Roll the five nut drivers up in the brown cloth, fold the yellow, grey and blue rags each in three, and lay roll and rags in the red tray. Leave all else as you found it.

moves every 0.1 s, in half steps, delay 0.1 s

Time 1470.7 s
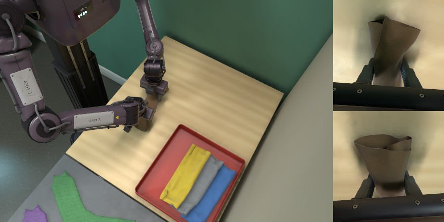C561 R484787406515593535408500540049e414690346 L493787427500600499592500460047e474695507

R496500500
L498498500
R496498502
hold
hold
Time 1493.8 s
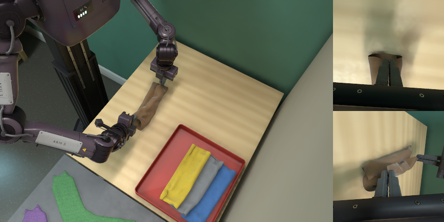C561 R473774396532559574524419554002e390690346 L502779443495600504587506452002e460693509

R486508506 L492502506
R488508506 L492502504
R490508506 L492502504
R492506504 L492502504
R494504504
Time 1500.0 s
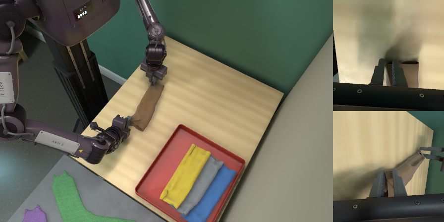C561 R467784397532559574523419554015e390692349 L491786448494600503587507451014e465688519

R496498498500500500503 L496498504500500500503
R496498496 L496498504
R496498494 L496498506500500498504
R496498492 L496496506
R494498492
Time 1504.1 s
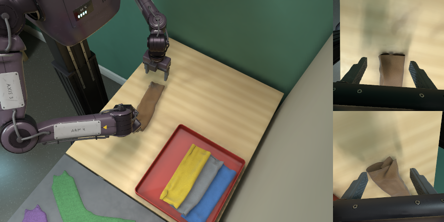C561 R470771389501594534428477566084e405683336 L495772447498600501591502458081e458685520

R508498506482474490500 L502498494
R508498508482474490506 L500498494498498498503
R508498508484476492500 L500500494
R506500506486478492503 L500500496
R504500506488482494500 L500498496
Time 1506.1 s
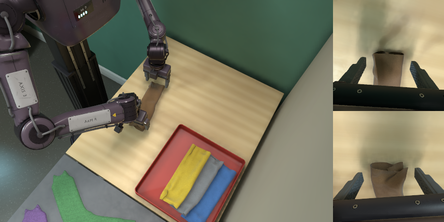C561 R474780391505599513408500540100e413685339 L496781443500600500592500461085e467688519

R500524502 L498524498
R498522502 L498522500
R498516502 L498516500
R498510502 L496512500
R498506502
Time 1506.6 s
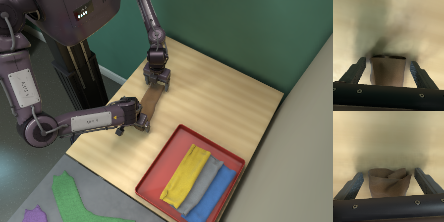C561 R474787391505599513408500540100e414687341 L496787442500600500592500460085e470690517

hold
hold
hold
R500498502500500500497 L498500500500500500497
L498500498
R500498502
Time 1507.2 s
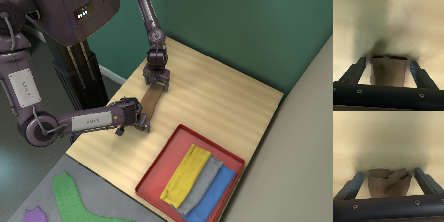C561 R474788392505599513408500540100e414687341 L495788442500600500592500460085e470690517

R500498502
R500498502500500500497 L498498500500500500497
L498498498500500500497
R498500502500500500497
L498500500500500500497
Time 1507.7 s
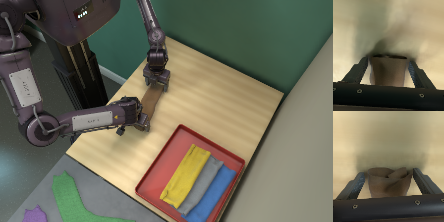C561 R475787392505599513408500540090e415687342 L495788442500600500592500460079e470690516

R498498500500500498497
R498498500 L498498500500500500497
R498500500500500500497
L498498500500500498497
R498498500500500500497
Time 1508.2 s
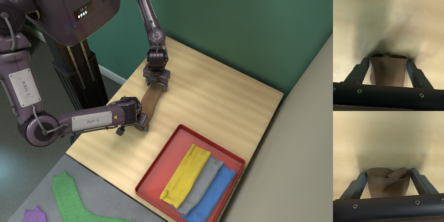C561 R475787392506599513408500540085e415687341 L495788442500600500592500460070e470690516

L500500502500500500497
R498498500498500500497
hold
R498500502500500500497 L498498500500500500497
hold
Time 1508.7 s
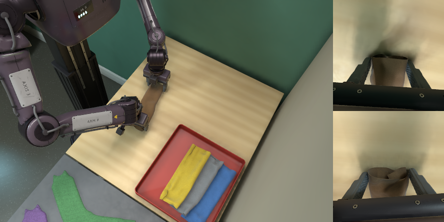C561 R475787392506599512408500540076e415687341 L496788442500600500592500460064e471690517

hold
hold
R498498500500500500497 L498500500500502500497
L498500500500502500508
R500500500500500500497
R500500502
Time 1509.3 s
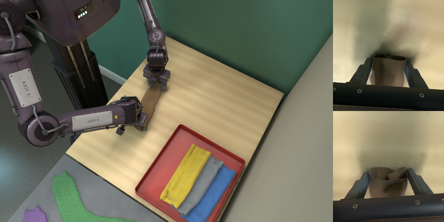C561 R475787392505599513408500540073e415687342 L496788442500600500591500460061e471690516

hold
hold
R498498500500500498497 L496498500500498500497
R498498500500500498496
R498500500500500500500
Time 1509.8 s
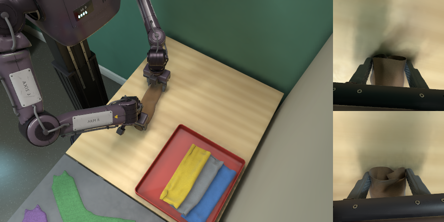C561 R475787392506599513408500540067e415687342 L495788442500600500592500460062e470690516

R498500502 L498500500
hold
hold
R498498500500500500497 L498498500500502500497
R498498500500500500496
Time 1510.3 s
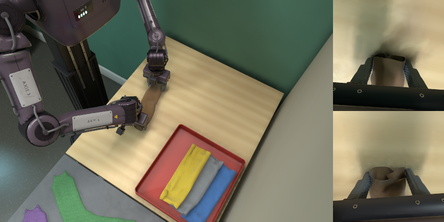C561 R475787393506599513408500540063e415687342 L495788442500600500592500460056e470690516

hold
hold
R498500502500500500497 L498500500500498498497
hold
L498500498500500500500
hold
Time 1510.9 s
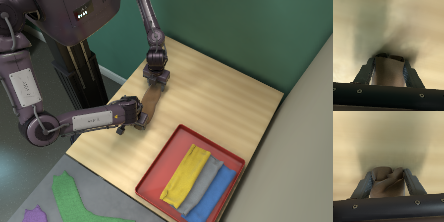C561 R475787393506599513408500540059e415687342 L495788442500600500592500460053e471690516

L498498500
hold
R500498502500500500497 L498498502500500500497
L498500500
hold
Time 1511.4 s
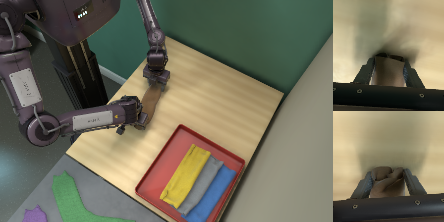C561 R475787393505599513408500540059e415687342 L495788441500600501592500460053e471690516

R498500500
hold
hold
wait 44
R498500500500500500497 L498498500498500500497
hold
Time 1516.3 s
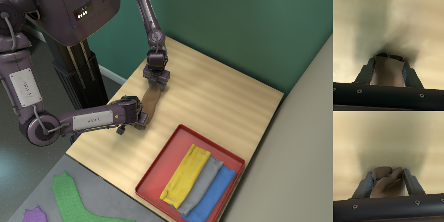C561 R475787393505599513408500540056e415687342 L495788441500600500592500460050e471690516

R500498502
R500498502500500498497
hold
L498500500500500500497
hold
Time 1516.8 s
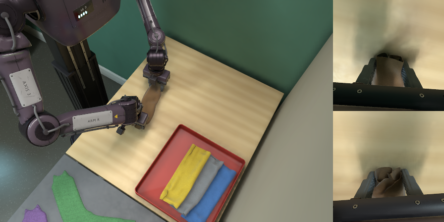C561 R475787393506599513408500540050e415687342 L495788441500600500592500460044e471690516

hold
R498500500500500500497 L498498500500500500497
hold
R498498502
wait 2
R498500500500500500497 L498500500500500498497
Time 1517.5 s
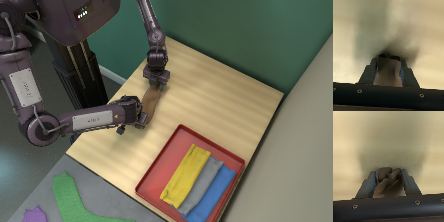C561 R475787393506599513408500540047e415687342 L495788441500600500592500460042e470690516

L498500500500500498509
hold
hold
R498498502
hold
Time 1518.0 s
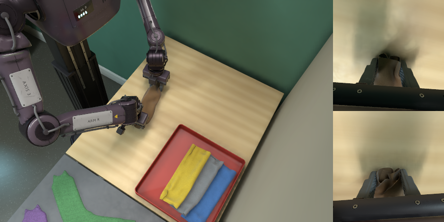C561 R475787393506599513408500540044e415687342 L495788441500600500592500460041e471690516

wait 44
R498500500500500500497 L498498500500500500497
hold
hold
hold
hold
R500498502500500500497
hold
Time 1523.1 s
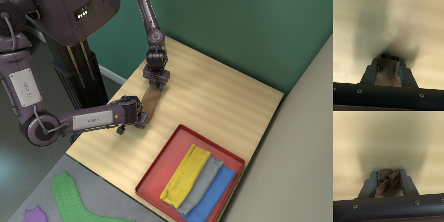C561 R475787393506599513408500540041e415687342 L495788441500600500592500460038e471690516

R498500500 L498500500
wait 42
R498498500500500500497 L498498500500500500497
hold
hold
hold
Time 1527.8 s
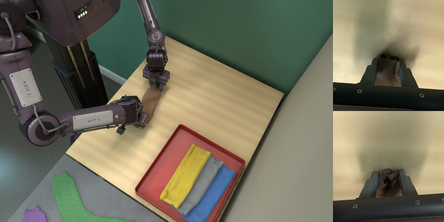C561 R475787393506599513408500540039e415687342 L495788441500600500592500460038e471690516

R498500502
hold
L498500500500500500497
hold
hold
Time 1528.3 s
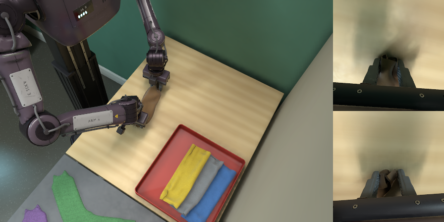C561 R475787393506599513408500540036e415688342 L495788441500600500592500460032e471690516

R500498500500500500497 L498498500500500500497
hold
hold
hold
hold
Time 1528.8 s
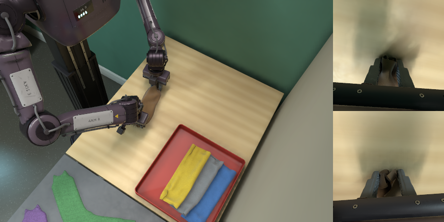C561 R475787393505599513408500540033e415688342 L495788441500600500592500460029e471690516

R498500500500500500497
L498500500500500500503
hold
hold
R498498502500500498497 L498498502500500500497
R498498502500500498496 L498498500500500500497
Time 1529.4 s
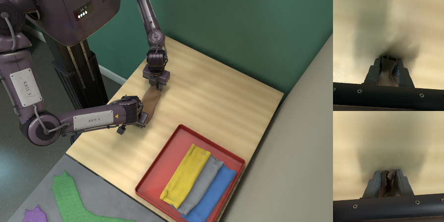C561 R475787393505599513408500540030e415688342 L495788441500600500592500460032e471691516

hold
R498500500 L498500500500500500497
hold
hold
R498500500500500500503 L498500500500500498497
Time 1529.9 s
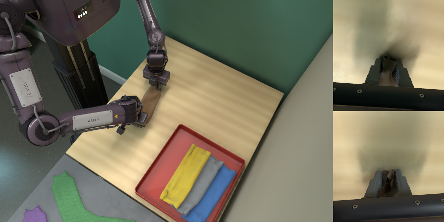C561 R475787393506599513408500540026e415688342 L495788441500600500592500460029e470691516

hold
L498498502500500500500
hold
R498498500498500500503
R498498500498500500497
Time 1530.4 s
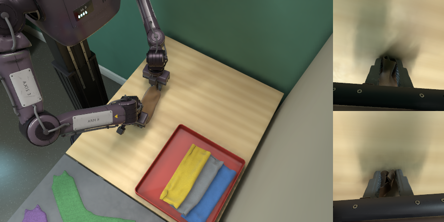C561 R475787393506599513408500540029e415688342 L495788441500600500592500460026e471690516

R498498502500500500500
hold
hold
R498500500
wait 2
R500500504500500500494 L498500496500500500494
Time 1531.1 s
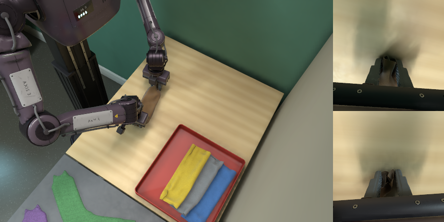C561 R475787393506599513408500540026e415688342 L495788441500600500592500460026e471690516

R500500506 L496500494
hold
hold
R498500502500500500494 L498498500500500500494
hold
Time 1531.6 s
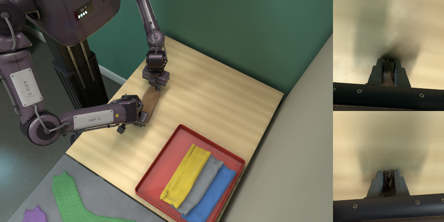C561 R475787394506599513408500540016e415688343 L495788440500600500592500460015e471691515

R498500500500500500495 L498500500500500500494
hold
R500500500500500500496 L498500500498500500497
hold
L498500502500500500497
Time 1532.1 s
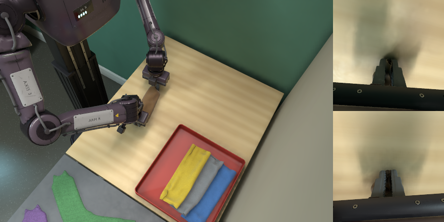C561 R475787394505599513408500540010e416688343 L495788440500600500592500460010e471691515

R498500500
R498500500500500500497 L498500500500500500497
hold
R498500500500500500497
hold
R498502500
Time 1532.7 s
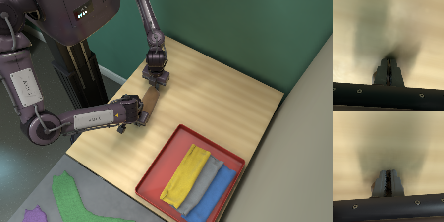C561 R475787394505599513408500540008e416688343 L495788440500600500592500460006e471691515

L498498500
R498500500
R498498500 L500496500
R500494500500500500497 L500492500
R500490500 L498488500
R500488498 L498486498
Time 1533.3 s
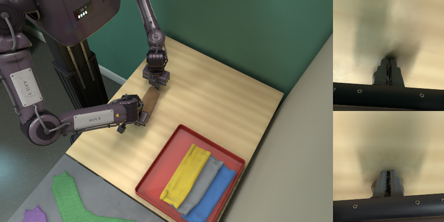C561 R475787394505599513408500540006e416688342 L495787440500600500592500460006e470691516

R498486498500500498504 L498486498500500498504
R498486500 L500486498
R498488500500500500504 L500488498
R500486498 L498486498
R500486498 L498486498
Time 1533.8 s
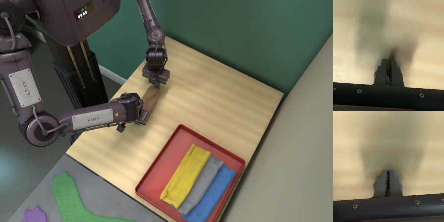C561 R476784394506599513408500540004e415687341 L495784439500600500592500460006e470690516

R498486498 L500486500500498500500
R498486500 L500486500
R500486500 L498486500
R500488500 L498488498
R500488500e504492494 L498488498
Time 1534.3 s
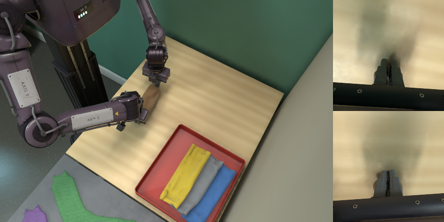C561 R476780393506599513408500540004e415686340 L495780439500600500592500461006e468690516

R498488500 L500488498
R498490500 L500490498
R498494500 L498494500
hold
hold
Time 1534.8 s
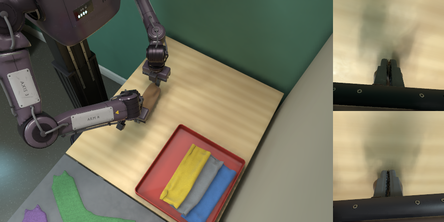C561 R476778393505599513408500540004e415685340 L495778438500600500592500461006e467690516

L498498500
hold
hold
R498498500
hold
hold
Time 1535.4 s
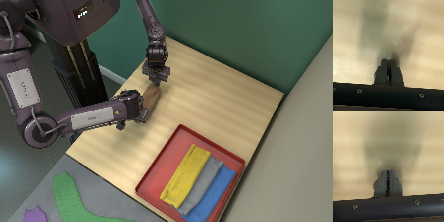C561 R476778393505599513408500540004e415685340 L495778438500600500592500461006e467690516

hold
hold
hold
hold
hold
hold
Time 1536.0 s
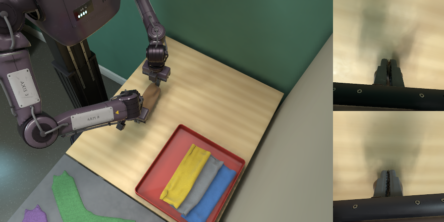C561 R476778393505599513408500540004e415685339 L495778438500600500592500461006e467690516

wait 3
R500494498 L498494498
R500488494 L500488494
R502480488 L502482488
R502476484 L502478484502502500500
R502476482500502500500 L504476480
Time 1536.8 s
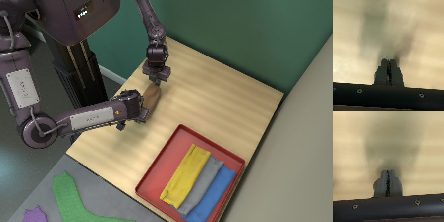C561 R477775392506599513408500540004e415684338 L496776437500600500592500461006e465690515

R502476480 L506476478
R504476480 L504478478500502500500
R506480478 L506482478
R506484478502502500500 L508484476
R506486478 L508486476500502500500
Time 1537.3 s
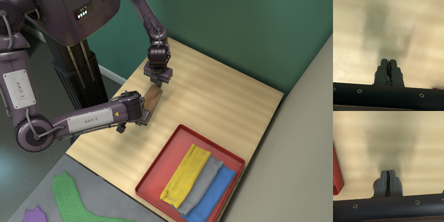C561 R478769386506599513409500541004e414682335 L498770431500600501591500459006e463693509

R506488476500502500500 L508490476
R508490474 L510490474
R508490474500502500500 L510490472500502500500
R508490474 L512490472
R508492474500502498500 L512492472498502500500
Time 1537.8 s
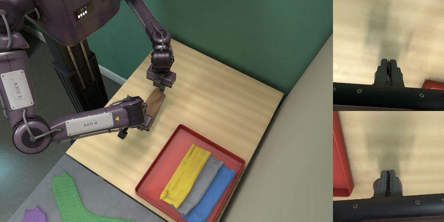C561 R480767379506599513409500542004e414679333 L501767424500600501591500458006e462697502

R510494474 L512494472
R508494474500502500500 L510494472500502500500
R508494474500504500500 L510496472
R508498474 L512498472500502498500
R508498474500502500500 L512498472
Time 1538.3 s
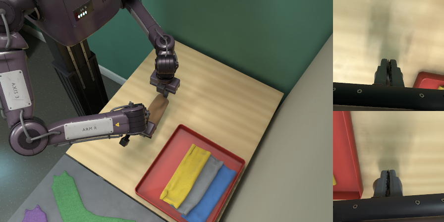C561 R483765372506599513410500544004e414677331 L504766416500600501590501456006e464700493

R508498474 L510498472500502500500
R506498474500502500500 L510498472
R506498474500502500500 L510498472498502500500
R506498472500502500500 L510498470498504500500
R508498472498502500500 L510498470
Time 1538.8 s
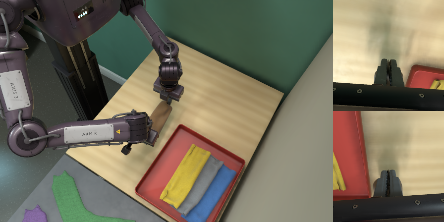C561 R486765364506599513411500546004e414676330 L508766408500600500589500454006e468702486

R508498472498504500500 L510498470500502500500
R508496474 L510498470500502500500
R506498472500502498500 L512498470
R506498472 L510498470500502500500
R506498472500502500500 L510498470
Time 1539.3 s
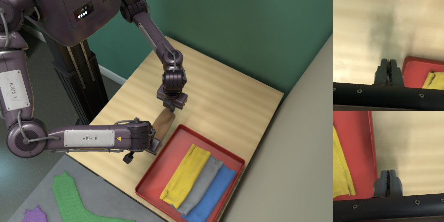C561 R488765355507599512412500548004e415674329 L511766399500600501588500452006e473704478

R506498472500504500500 L510498470498502500500
R508498474 L510498470498502500500
R508496474500502500500 L510498472500502500500
R508496474 L510498472500502498500
R506498474500502500500 L510498472
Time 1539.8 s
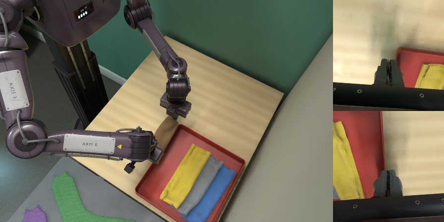C561 R490765348507599512413500550004e416673328 L514766391500600500587500451006e477704470

R506498474 L510498472498502500500
R506498476500502500500 L510498474498504500500
R506496476500504500500 L510498474500504500500
R506496476 L508498474
R504498478 L508496476
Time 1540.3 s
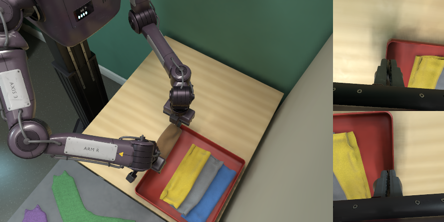C561 R493765340507599512414500552004e418671327 L517766382500600501586500448006e482703463

R504498480500502498500 L510496478498502500500
R506498478 L508498478
R506500478498502500500 L508500478500502500500
R506502480 L508504478
R506510482500502500500 L510512478500502500500
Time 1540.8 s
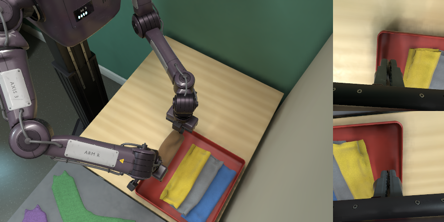C561 R494766333508599512415500553004e420670327 L520766375500600501585500447006e486701457

R508520482 L510520480
R506526486500502500500 L506524486
R502526494 L502524494
R498526500 L500526500
R498526504 L500528502
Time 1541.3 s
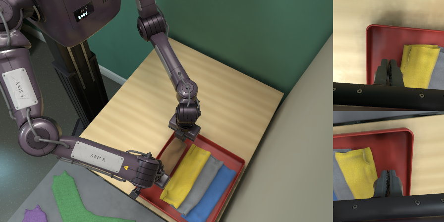C561 R496772328507599512416500554004e424671329 L522772370500600501584501446006e491699452

R498526504 L500526502
R500524502 L500524502
R500518502 L500520504
R500512502 L500514504
hold
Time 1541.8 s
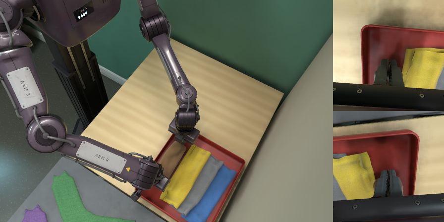C561 R496779328507599512416500554004e427674332 L522780370500600501584500446006e493698450

hold
hold
R498498504
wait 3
R498496504
L500496504
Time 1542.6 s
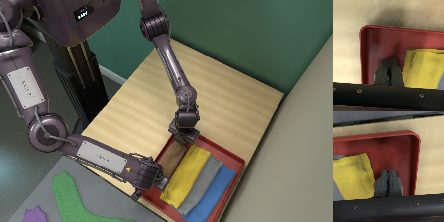C561 R496780328508599512416500554004e427674333 L522781370500600501584500446006e493698450

R498496504
hold
hold
R500498502 L498500502
R500500502 L498502502
R498502504 L498504502500502500500
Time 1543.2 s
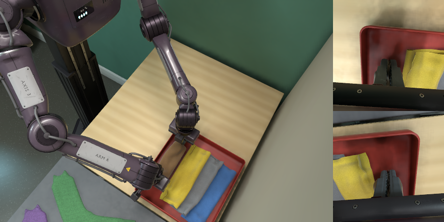C561 R496780328508599512416500554004e427674333 L522781370500600501584500446006e493698450

R498504504 L500504502
R498506504 L500506502498500500500
R498508504 L498506504
R496508504 L498508504
R496506504 L498508504
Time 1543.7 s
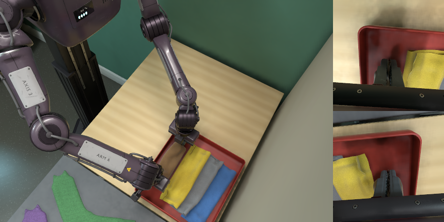C561 R496782329508599512416500554004e428675334 L522783370500600500584500446006e493698450

R498506502 L498506502
R498506502 L498506502
R498508504 L498506502
R498508504 L498506504
R498506504498500500500 L498506504500502500500
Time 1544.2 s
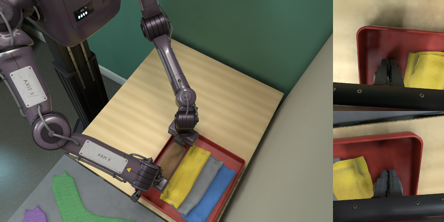C561 R496784329508599512416500554004e429675335 L522785370500600500584500446006e494697449

R498504504
L498502502
hold
hold
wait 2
R498498502500500500500 L500498502
